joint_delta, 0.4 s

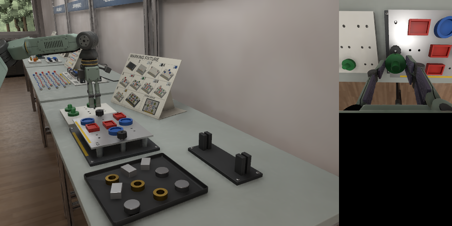R joints -70 112 74 111 64 97 -35, 643 70 986, 0 1 -100, -17 -99 -1, 50. Torso joints 614. Base. Camera 179 -1015 1305, 59 74 -31, 78 -63 0

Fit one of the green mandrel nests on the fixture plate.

R650496512469510502384490 B500500500
